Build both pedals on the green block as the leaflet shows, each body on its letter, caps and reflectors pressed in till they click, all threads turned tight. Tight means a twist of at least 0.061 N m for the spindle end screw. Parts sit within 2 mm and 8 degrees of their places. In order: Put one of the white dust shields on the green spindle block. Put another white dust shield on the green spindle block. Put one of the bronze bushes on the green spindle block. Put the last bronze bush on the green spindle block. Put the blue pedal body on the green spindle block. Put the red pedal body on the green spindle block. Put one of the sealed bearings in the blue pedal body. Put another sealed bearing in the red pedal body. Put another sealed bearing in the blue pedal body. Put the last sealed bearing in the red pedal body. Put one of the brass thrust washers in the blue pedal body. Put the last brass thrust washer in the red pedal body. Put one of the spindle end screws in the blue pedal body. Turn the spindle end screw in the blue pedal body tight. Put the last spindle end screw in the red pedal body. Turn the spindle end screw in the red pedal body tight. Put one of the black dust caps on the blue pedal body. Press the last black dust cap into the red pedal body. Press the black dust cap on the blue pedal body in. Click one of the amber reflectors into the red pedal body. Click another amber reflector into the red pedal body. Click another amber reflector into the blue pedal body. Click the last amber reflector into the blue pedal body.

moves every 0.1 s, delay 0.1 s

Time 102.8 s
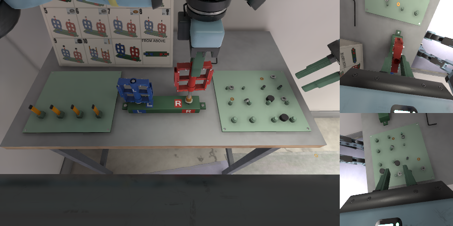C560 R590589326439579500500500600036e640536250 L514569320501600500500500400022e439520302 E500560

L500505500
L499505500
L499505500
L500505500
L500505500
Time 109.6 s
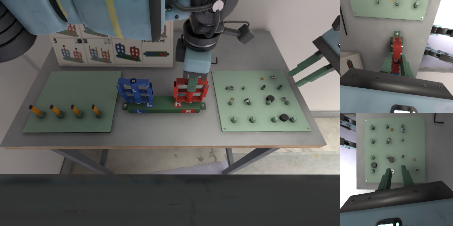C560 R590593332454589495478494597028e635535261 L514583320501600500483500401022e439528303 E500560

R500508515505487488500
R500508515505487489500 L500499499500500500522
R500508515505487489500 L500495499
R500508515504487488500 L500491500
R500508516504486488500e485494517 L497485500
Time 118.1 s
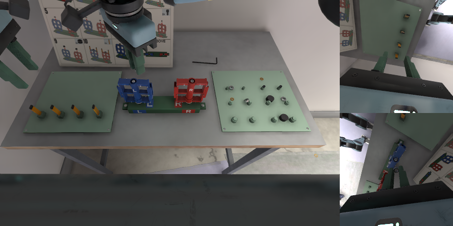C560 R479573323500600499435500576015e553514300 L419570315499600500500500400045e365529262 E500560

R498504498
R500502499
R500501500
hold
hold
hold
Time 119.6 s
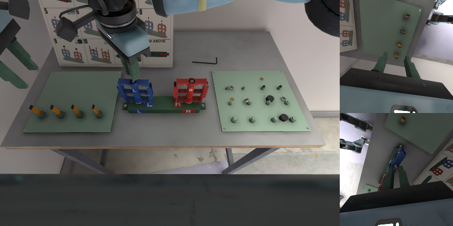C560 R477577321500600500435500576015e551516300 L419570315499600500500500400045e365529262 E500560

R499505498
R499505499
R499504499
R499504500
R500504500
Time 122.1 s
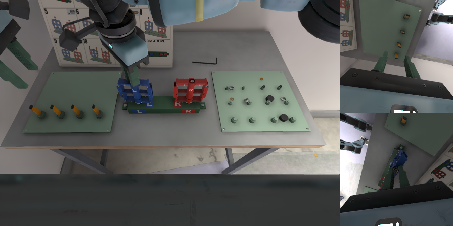C560 R476580320500600500436500577015e550518300 L419570315499600500500500400045e365529262 E500560

R500500501
R498500500
R499500501
R501500502
R499500501
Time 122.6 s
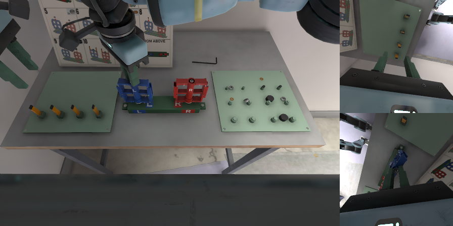C560 R476580320500600500436500576015e550518300 L419570315499600500500500400045e365529262 E500560

R498500500
R499500501
R501500503
R501500502
R500501501
R500501500
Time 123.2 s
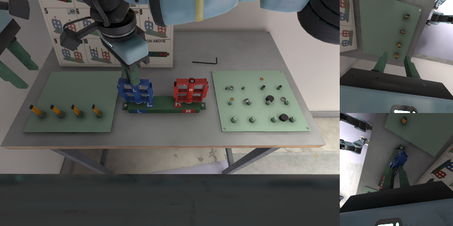C560 R476580320500600499435500576015e551518300 L419570315499600500500500400045e365529262 E500560

hold
hold
R500500500500500500510
R500500500500500500508
hold
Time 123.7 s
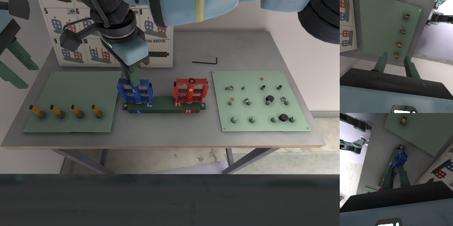C560 R476581320500600500436500576024e551518300 L419570315499600500500500400045e365529262 E500560

hold
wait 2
R501496500
R503492501500501500505
R512489503500503500500
R523489505500504500500
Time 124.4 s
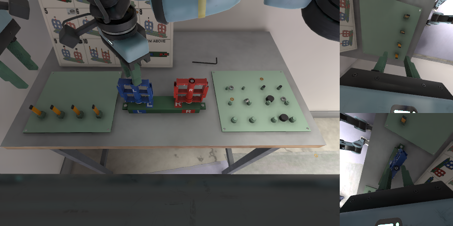C560 R477578321500600500436500577028e551517300 L419570315499600500500500400045e365529262 E500560

R537493508500506500500
R546499510500508500500
R551501512500509500500
R551501512500509500500e543497495
R551501511500509499500e542496492
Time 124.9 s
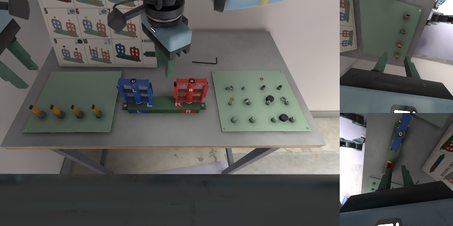C560 R500576326499600500447499585028e570515300 L419570315500600500500500400045e365529262 E500560

R551502511500509499500e541501491
R550505512500509500500e539503490
R549509511499509500500
R544516510500509500500
R541527509500509499500
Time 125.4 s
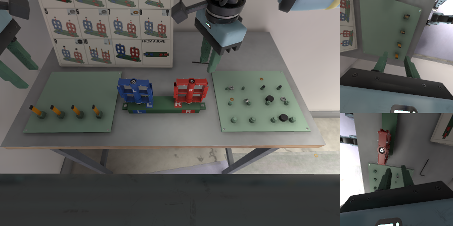C560 R527579332500600500463500593028e592516295 L419570315499600500500500400045e365529262 E500560

R538532509500509500500
R537536509500509500500
R534535508500508500500e518516493
R530533507500507500500e515513493
R521526505500506500500
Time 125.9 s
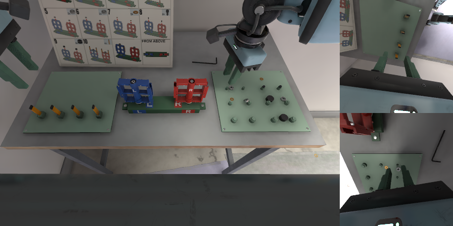C560 R546597336500600500478500598028e606525290 L419570315499600500500500400045e365529262 E500560

R513519503
R506512502500501499500
R502507501
hold
hold
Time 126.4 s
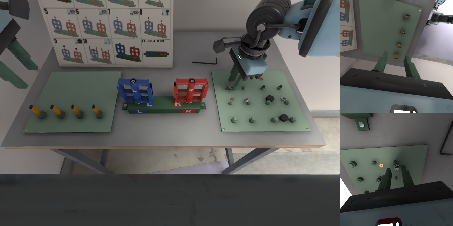C560 R552605337500600500482500598028e608529289 L419570315499600500500500400045e365529262 E500560

hold
R500500500
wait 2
R500501500
R499503500
R499504500
R500505500
R500506500500501501500
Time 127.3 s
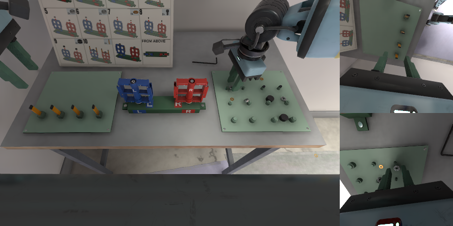C560 R551606338500600500482500598028e608530290 L419570315499600500500500400045e365529262 E500560

R499506500
R499505501
R499504501
R500504500
R500504500
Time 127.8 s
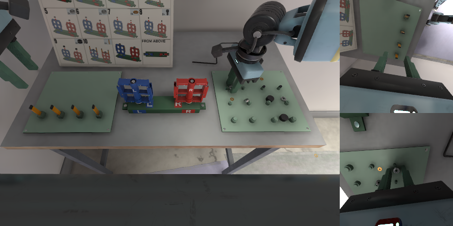C560 R551609338500600500483500599028e608531290 L419570315499600500500500400045e365529262 E500560

R500503500
R500502500
R500503500
R500500500
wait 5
R500499500
R500498500500500500472
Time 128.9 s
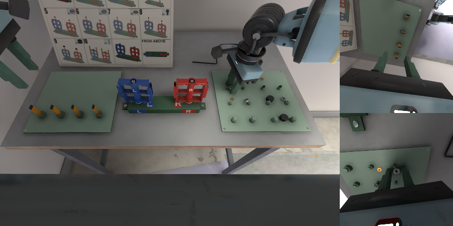C560 R551610338500600500483500599028e608532290 L419570315499600500500500400045e365529262 E500560

hold
hold
hold
hold
hold
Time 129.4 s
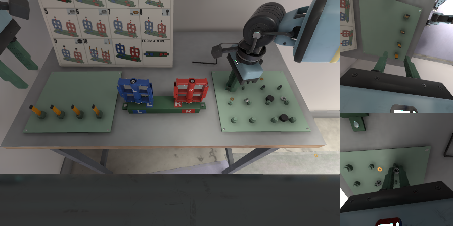C560 R551609338500600500483500599015e608532290 L419570315499600500500500400045e365529262 E500560

R500496500
R499490500500499500500
R496482498500497500500
R491475495500495500500
R484469492500492500500
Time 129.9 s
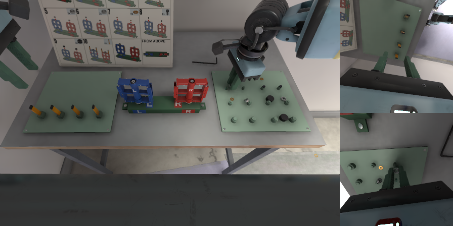C560 R550605337499600500481500598015e608530290 L419570315499600500500500400045e365529262 E500560

R478466490500489499500
R474466489500487499500
R473466489500487500500e486481504
R473466487500487500500e485481504
R472467487500487500500e484483504
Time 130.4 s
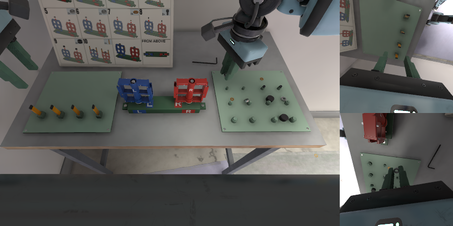C560 R539587332500600501462499592015e603521291 L419570315499600500500500400045e365529262 E500560

R468473486500486500500e480485506
R466480485499487500500e477487507
R466486485500488500500
R470492487500490500500
R479499490500494500500
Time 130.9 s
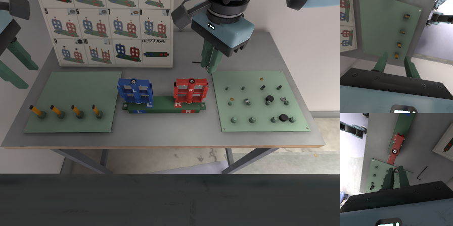C560 R521574325500600501441500580015e593513294 L419570315499600500500500400045e365529262 E500560

R488503494500497500500
R495505497
R498504499
hold
R500501500
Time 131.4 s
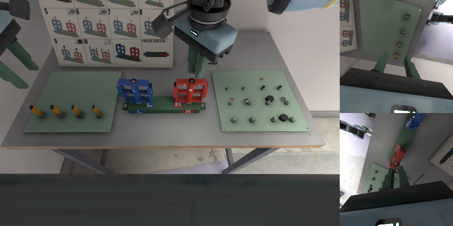C560 R515575322500600501436500577015e588514296 L419570315499600500500500400045e365529262 E500560

hold
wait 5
R499501500
R499502499
R498504498
R498505498
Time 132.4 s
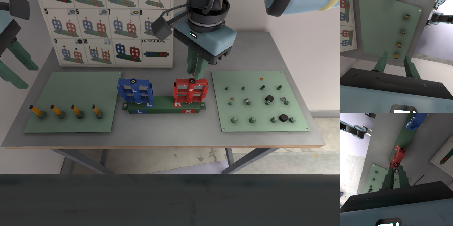C560 R515576321500600501436500577015e588514296 L419570315499600500500500400045e365529262 E500560

R498505499
R498505499
R498505499
R498504499
R499504499
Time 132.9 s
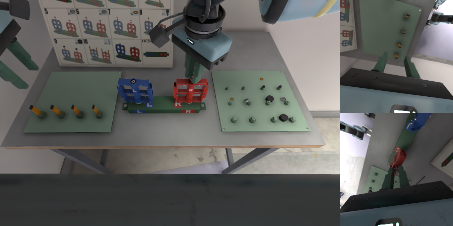C560 R514578321500600501436500577015e587515297 L419570315499600500500500400045e365529262 E500560

R499504499
R500504500
R500503500
R500503500
R500500500
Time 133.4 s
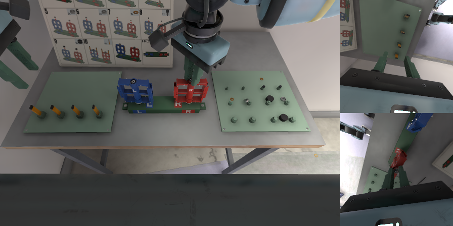C560 R513580320500600501436500577015e586516297 L419570315499600500500500400045e365529262 E500560

hold
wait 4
R500501498
R500501497
R501501499
R502501500
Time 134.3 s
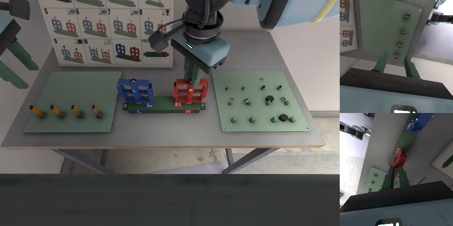C560 R513580320500600501436499577015e587516297 L419570315499600500500500400045e365529262 E500560

R501501500
R499501498
R500501500
R502501501
R500501500
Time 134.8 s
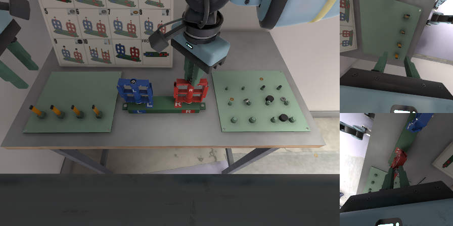C560 R513580320500600501436500576015e587516297 L419570315499600500500500400045e365529262 E500560

R498501499
R500501500
R501501502
R500501501
R498501499
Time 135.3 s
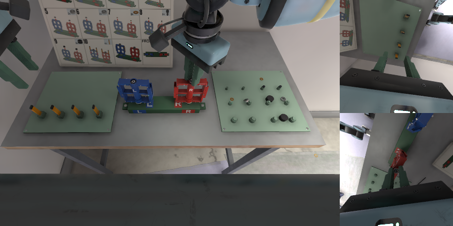C560 R513580320500600500436500576015e587516297 L419570315499600500500500400045e365529262 E500560

R499501500
R501501502
R500501501
R498501500
R499501501
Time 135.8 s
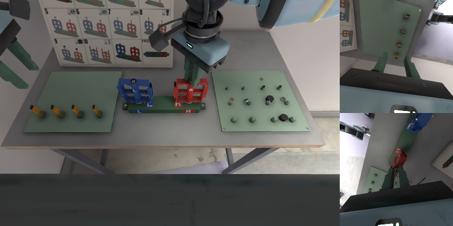C560 R513580320501600500436500577015e587517297 L419570315499600500500500400045e365529262 E500560

R501501502
hold
R500502500
hold
hold
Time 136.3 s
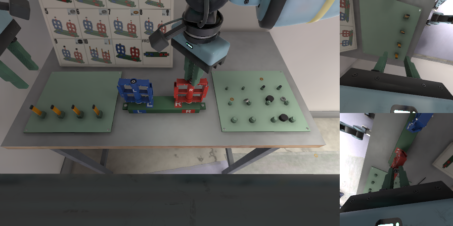C560 R513580320500600501436500577015e587517297 L419570315499600500500500400045e365529262 E500560

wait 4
R499502498
R499503496
R502503498
R504502500
R502502499
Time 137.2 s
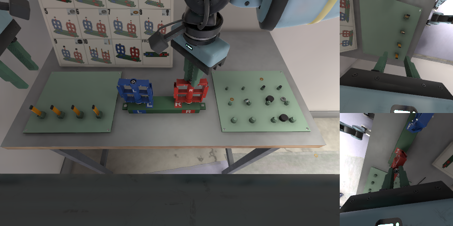C560 R513581320500600501436499577015e587517297 L419570315499600500500500400045e365529262 E500560

R499502497
R501502499
R503502501
R501502499
R499502498
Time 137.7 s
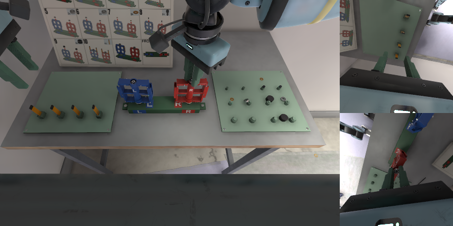C560 R513581320500600501436499576015e587517297 L419570315499600500500500400045e365529262 E500560

R501502499
R503502501
R501502500
R499502498
R501502500
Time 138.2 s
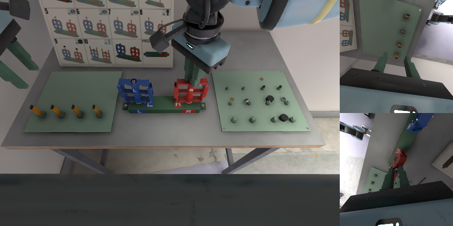C560 R513581320500600501436500577015e587517297 L419570315499600500500500400045e365529262 E500560

R503502502
R501502500
R498502499
R500502500
R502502502
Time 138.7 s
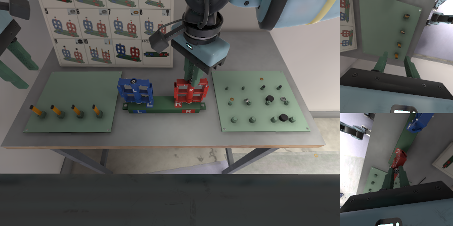C560 R513581320500600501436500577015e587517297 L419570315499600500500500400045e365529262 E500560

R500501501
R498501499500500500500
R500501501
R502501503
R500501501
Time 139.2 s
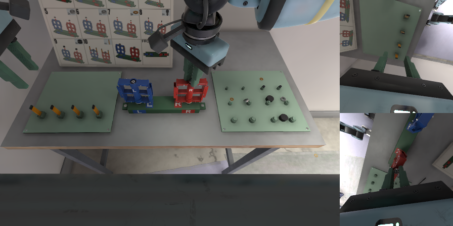C560 R513581320500600500436500576015e587517297 L419570315499600500500500400045e365529262 E500560

R498501499
R500501501
R502501503
R500501501
R497501500e497497500
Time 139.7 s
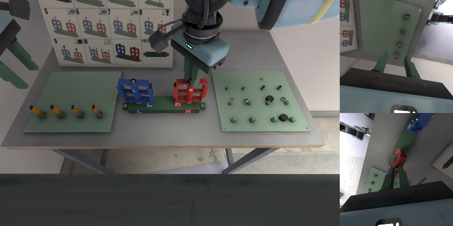C560 R513581320500600500435500576015e587518298 L419570315499600500500500400045e365529262 E500560

R499501502e497497500
R501501503
R499501502
R497501500
R499501502
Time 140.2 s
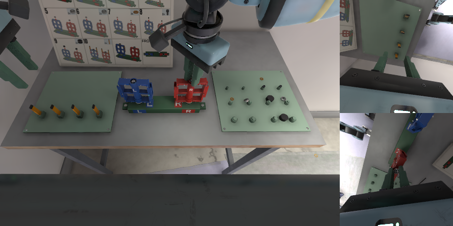C560 R513581320500600500435500576015e586517297 L419570315499600500500500400045e365529262 E500560

R501501504
R501502503
R501503501
R500503500
hold
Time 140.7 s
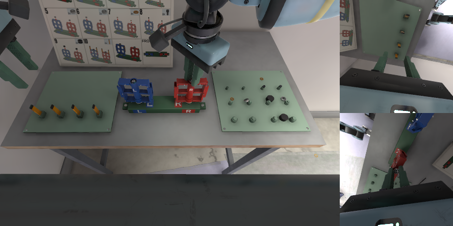C560 R513581320500600500435500576015e587517297 L419570315499600500500500400045e365529262 E500560

hold
R500500500
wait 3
R500500500500500500510
R500500500500500500508
hold
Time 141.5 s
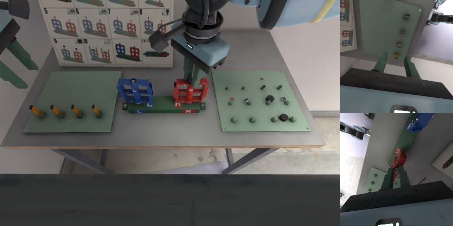C560 R513580320500600500436500576024e587517297 L419570315499600500500500400045e365529262 E500560

hold
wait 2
R501497500
R503494500500499500505
R512492501500496500500
R523491502500492500500
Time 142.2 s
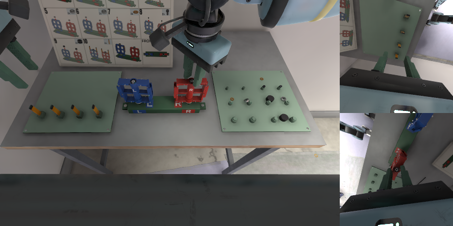C560 R514579320500600500435500576028e587516297 L419570315499600500500500400045e365529262 E500560

R535495503500488500500
R544501504500486500500
R548508505500484500500e539508482
R549512505500483500500e537508480
R548516504500483500500
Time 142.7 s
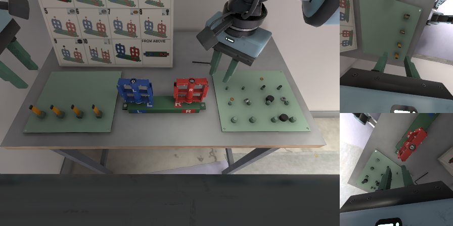C560 R533578322500600501420499560028e604518290 L419570315500600500500500400045e365529262 E500560

R547519504500483499500
R546520505500484499500
R546520504500484499500
R546520504500483500500
R546520504500483500500e522510478
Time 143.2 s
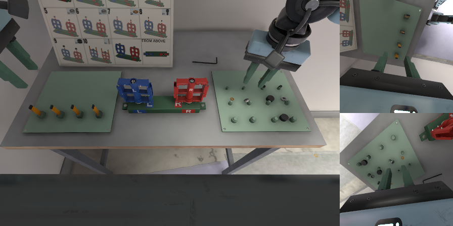C560 R559588324500600500405500532028e621526278 L419570315500600500500500400045e365529262 E500560

R546521504500483499500
R545520505500483499500
R543520504500485500500
R538518504500487500500
R527515503500490500500
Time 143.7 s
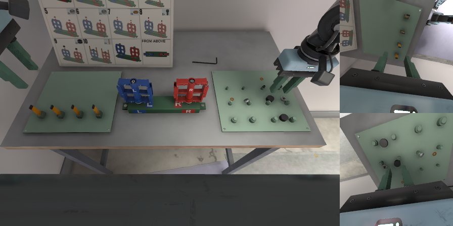C560 R583599326500600500400500501028e632533267 L419570315499600500500500400045e365529262 E500560

R516513501500494500500
R507509501
R501505501
R499502500
R500501500
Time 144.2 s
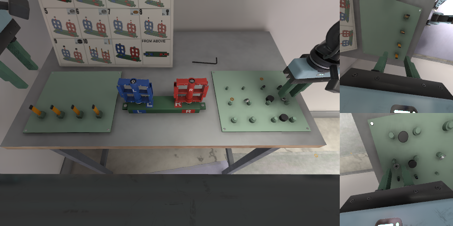C560 R591605327500600500400500491028e634535264 L419570315499600500500500400045e365529262 E500560

hold
R500500500
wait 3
R500502500
R500503500
R500504499500499499500
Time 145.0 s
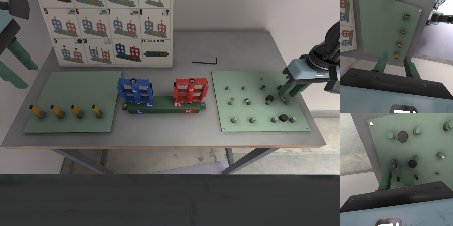C560 R591606327500600500400500491028e634536264 L419570315499600500500500400045e365529262 E500560

R499505499
R499505499
R500505500
R500505500
R500504500
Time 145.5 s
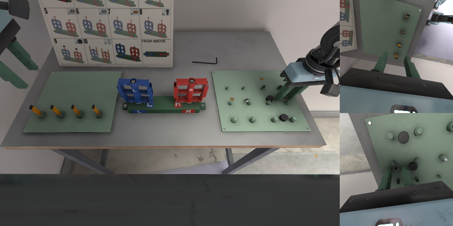C560 R591608327501600500400501490028e633536264 L419570315499600500500500400045e365529262 E500560

R500503500
R500502500
R500502500
R500503500e500497500
R500500500
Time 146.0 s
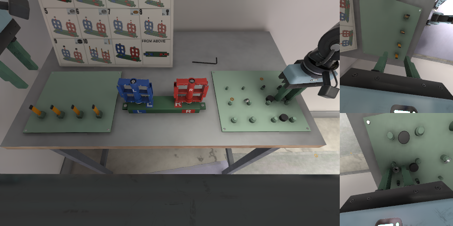C560 R591610327501600500400501490028e633537265 L419570315499600500500500400045e365529262 E500560

hold
hold
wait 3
R500499500
R500498500500500500472
hold
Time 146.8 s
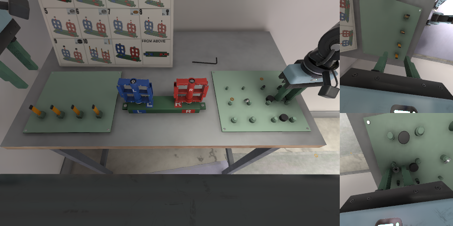C560 R591609327501600500400501490028e633536265 L419570315499600500500500400045e365529262 E500560

hold
hold
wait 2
R500495500
R498490500
R490483499500503500500
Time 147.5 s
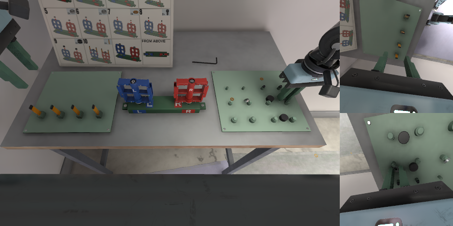C560 R591608327501600500400501490015e633536264 L419570315499600500500500400045e365529262 E500560

R481478499500505500500
R470476499500508500500
R460477499500510500500
R454478498500512500500
R453478498500512500500
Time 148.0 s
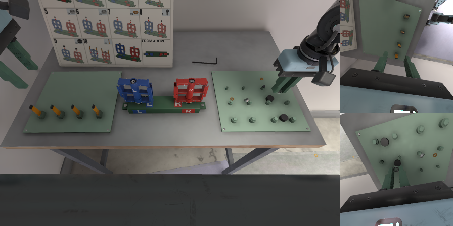C560 R579597326501600500400501502015e630532269 L419570315499600500500500400045e365529262 E500560

R453478498500512501500
R453478498499512501500
R453478499500512500500
R453478499500512500500e469483523
R453479498500512501500
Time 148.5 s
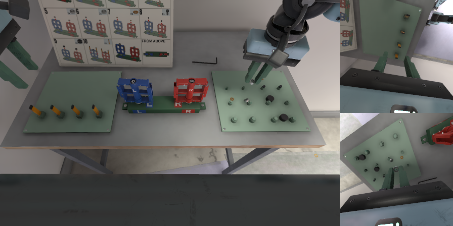C560 R553585326501600500403501525015e617526282 L419570315499600500500500400045e365529262 E500560

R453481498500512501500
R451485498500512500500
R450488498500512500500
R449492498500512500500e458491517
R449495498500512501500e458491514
